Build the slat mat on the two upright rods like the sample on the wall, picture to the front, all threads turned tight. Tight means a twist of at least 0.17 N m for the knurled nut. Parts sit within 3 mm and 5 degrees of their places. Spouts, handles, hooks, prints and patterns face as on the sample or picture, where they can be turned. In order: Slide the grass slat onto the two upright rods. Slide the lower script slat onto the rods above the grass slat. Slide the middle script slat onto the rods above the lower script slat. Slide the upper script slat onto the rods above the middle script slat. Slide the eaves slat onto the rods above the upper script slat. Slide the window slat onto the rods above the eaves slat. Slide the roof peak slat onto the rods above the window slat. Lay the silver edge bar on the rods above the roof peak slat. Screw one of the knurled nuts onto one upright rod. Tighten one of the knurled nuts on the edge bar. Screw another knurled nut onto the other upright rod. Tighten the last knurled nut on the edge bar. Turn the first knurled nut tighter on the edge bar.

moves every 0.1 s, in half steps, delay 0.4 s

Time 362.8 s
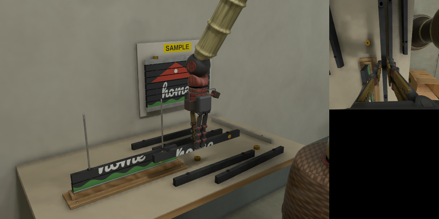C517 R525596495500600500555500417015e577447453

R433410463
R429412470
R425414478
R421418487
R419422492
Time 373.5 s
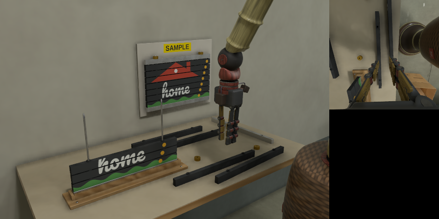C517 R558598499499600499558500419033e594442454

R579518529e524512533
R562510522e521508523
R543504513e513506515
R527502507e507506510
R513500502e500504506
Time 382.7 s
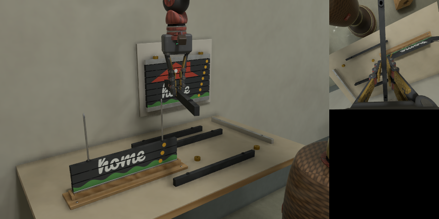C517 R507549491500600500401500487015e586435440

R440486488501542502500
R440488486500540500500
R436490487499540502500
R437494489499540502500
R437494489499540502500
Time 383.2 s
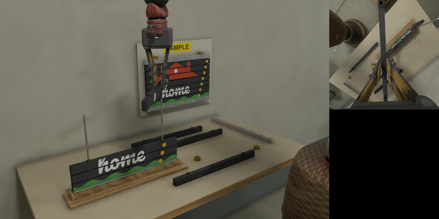C517 R491545489501600500403500524015e577439442

R438494486500540500500
R436494487501540502500
R440496486501538502500
R445496489501536502500
R456494490499530502500
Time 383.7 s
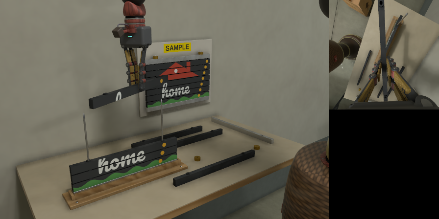C517 R474544486500600500418500557015e564446443

R467492493499524502500
R480492495501516502500
R489490497501510502500
hold
hold
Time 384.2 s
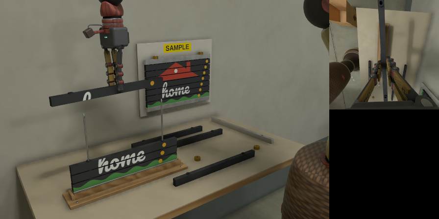C517 R460544483501600500438500578015e556452444

R502496501
hold
hold
hold
hold
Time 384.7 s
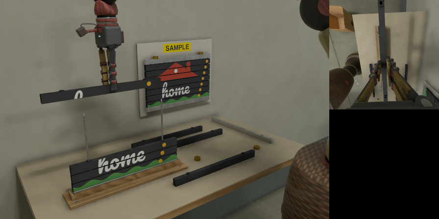C517 R456543482500600500445500583015e553453444

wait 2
R518498503499500498500
R531504506497500497500
R546510508497500497500
R553516510496500495500
R548520509496500495500
R540524507496500495500
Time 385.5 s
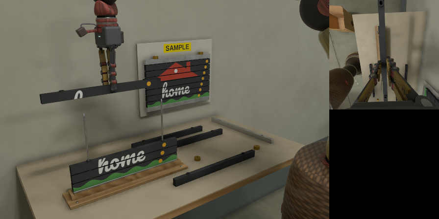C517 R458544482501600500445500583015e554453444

R526524505
R518520503
R511518501
R506514500
R502516501
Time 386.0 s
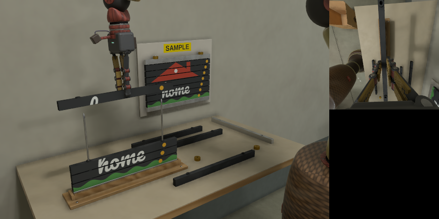C517 R468550484505600497445505583015e558451446

R501516502
R503518503
R502516501
R502514501
R502510501
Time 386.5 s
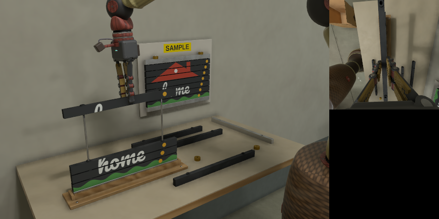C517 R469556485505600497445505583015e557452446

R504506501
hold
hold
hold
hold
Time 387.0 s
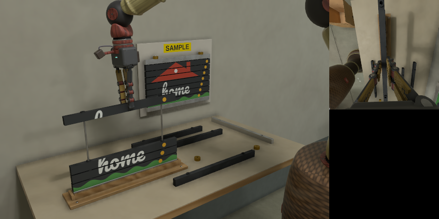C517 R469560485505600497445505583015e556453447

hold
R504494501
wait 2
R502494501
hold
R504496501
R507502496502500501500
R509508493503500503500
R507520494
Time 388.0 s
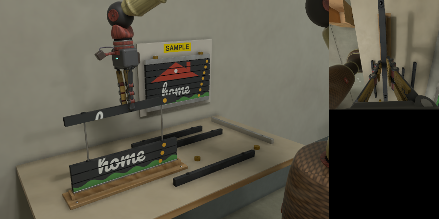C517 R469560485505600497445505583015e556453447

R505534496501500502500
R502554501501500502500
R501566502502500506500
R501572502
R502570501504500505500
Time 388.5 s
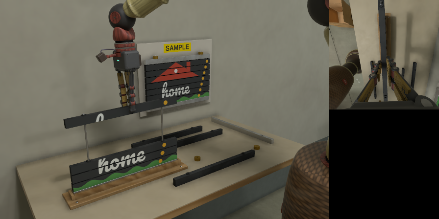C517 R470564484503600499445503583015e556453446

R504568501
R504560499501500502500
R502548499
R502534501
R502520501
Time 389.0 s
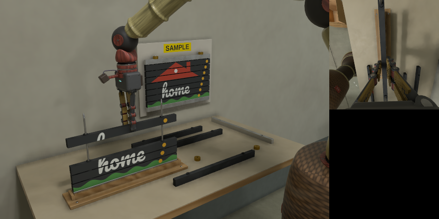C517 R470582485500600500445500583015e552459448

R504512501501500502518
R502504499
hold
hold
hold
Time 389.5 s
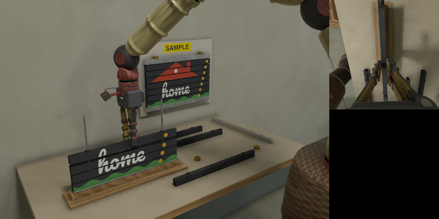C517 R470593485500600500445500583015e549463450

hold
hold
hold
hold
hold
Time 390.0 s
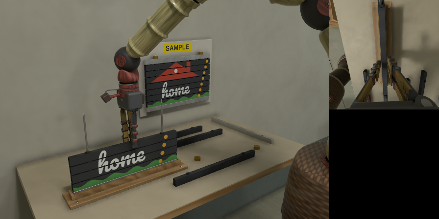C517 R470594484500600500445500583030e549463450

R504486501
R504474501
R502456501
R505448505
R508446527
R514452550
R522458579
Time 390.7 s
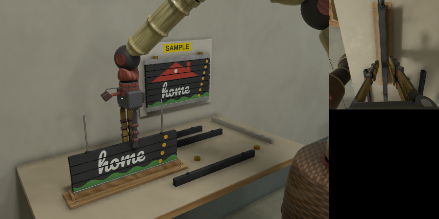C517 R470591485500600500445500583033e550461449

R530464598
R539476609
R546490610
R557508604
R561526597
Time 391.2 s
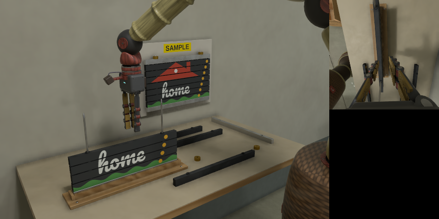C517 R473579496500600500445500583033e555458454

R569542589
R571552582
R574558577
R575560572
R575558574
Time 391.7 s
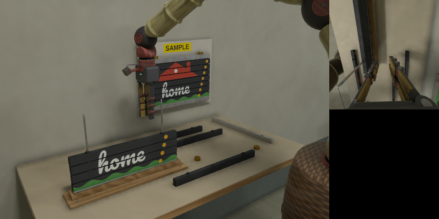C517 R484580521500600500445500583033e559461465

R574552577
R569546576
R566542571
R553530562
R541522549
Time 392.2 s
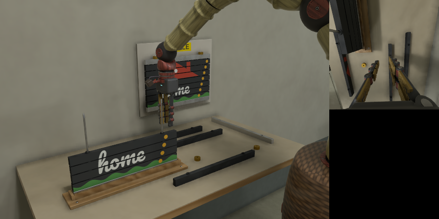C517 R502595541500600499445500583033e564467478

R526510532
R516504520
hold
R504498499
hold
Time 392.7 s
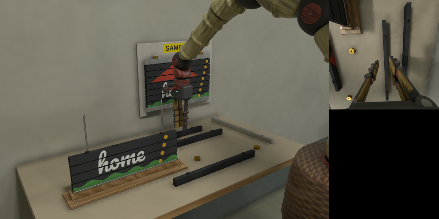C517 R518606559499600499445500583033e569475490

hold
hold
hold
R499498496
R498498494
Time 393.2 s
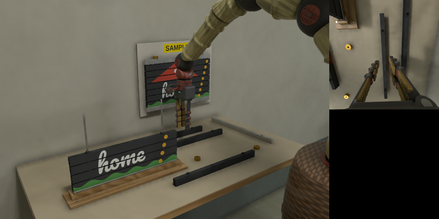C517 R519607561500600500445500583033e570476491

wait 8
R509500504
R519506509
R535520521
R546534529
R543548527
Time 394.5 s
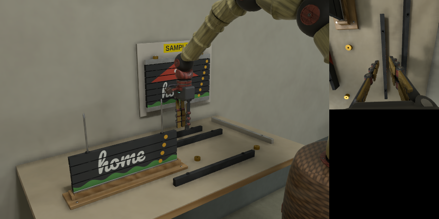C517 R519607561500600500445500583033e570476491

R531554520
R515550508
R505542503
R501528498
R501516496
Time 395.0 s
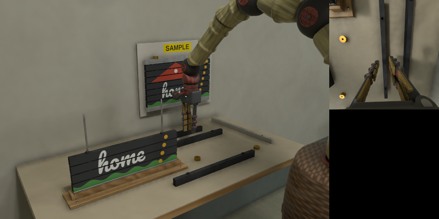C517 R528616567499600500445500583033e572482497

R501504498
hold
R501496498
hold
R499496496500500500467
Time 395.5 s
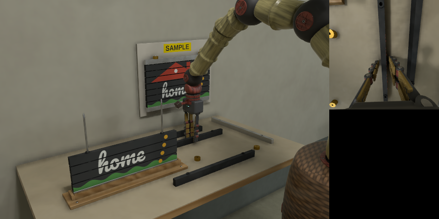C517 R529625568500600500445500583033e572487499

hold
R501496498
hold
hold
hold
hold
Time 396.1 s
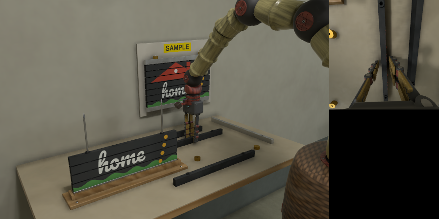C517 R529625567500600500445500583030e571487499

hold
hold
hold
R499478498
R499458498
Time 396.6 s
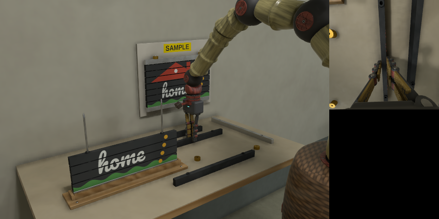C517 R529625568500600500445500583015e572487499

R499436498500498500500
R498426494500492500500
R493412491500480500500
R487402489500470500500
R485398485499462498500
R484404482499460498500
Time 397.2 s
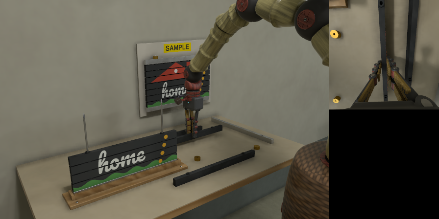C517 R529617567500600500444500583015e573480496

R482410480500460500500
R482414480500460500500
R481416478500458500500
R483422476500458500500
R482426474500460500500
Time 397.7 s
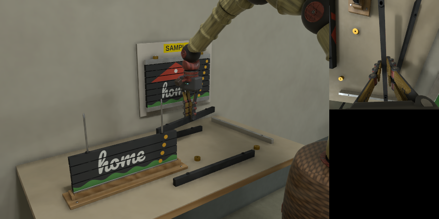C517 R526594564500600500422500563015e575468488

R482432472498460501500
R479436471498460499500
R481444468499460498500
R478450465500460500500
R478454460500460500500
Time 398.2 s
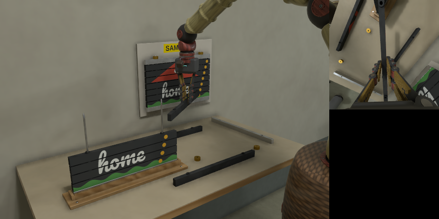C517 R522576560500600501406499533015e577460482

R478460458500460500500
R477464457500460500500
R477470455500460500500
R476474453498460501500
R476478451498460501500
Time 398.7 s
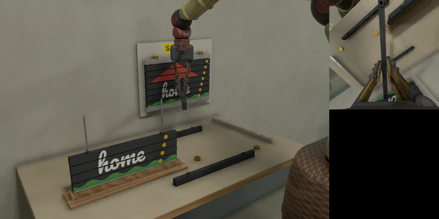C517 R515562551500600500400500494015e577453473

R475482449500460500500
R475484447500460500500
R474486445500460500500
R475484447498460501500
R475484447498460501500
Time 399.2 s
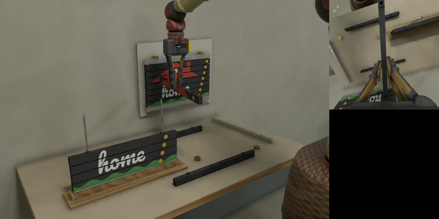C517 R509556539500600500409500459015e576449466

R477484448498460501500
R475480449500460500500
R476476453500460500500
R476476453500460500500
R477476455500460500500
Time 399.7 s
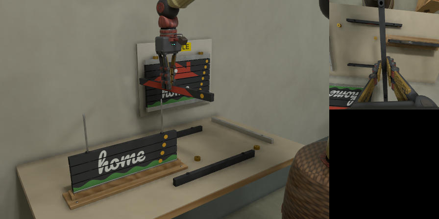C517 R502554527500600500427500431015e575447460

R477476455500458500500
R477476455498458501500
R479480454498460501500
R479484454500460500500
R479490454500460500500
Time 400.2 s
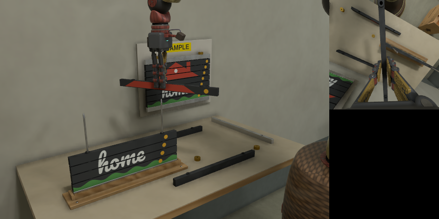C517 R495549514500600501460501408015e574444453

R477492455498460501500
R477494455498460501500
R477494455500460500500
R479494454500460500500
R479492454500460500500
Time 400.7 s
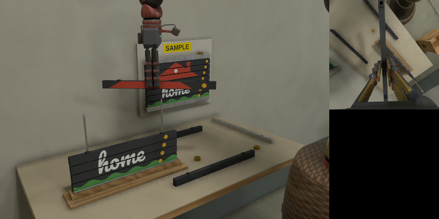C517 R488546502500600500496500400015e573443448

R479492454500460500500
R479492456500462500500
R480492460498464501500
R485490471498472501500
R493488481498482501500
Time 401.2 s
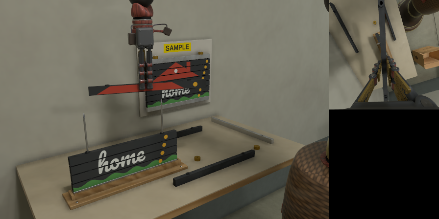C517 R481545490500600500532500405015e570443443

R500490492501490502500
hold
R504496501500500500500
hold
hold
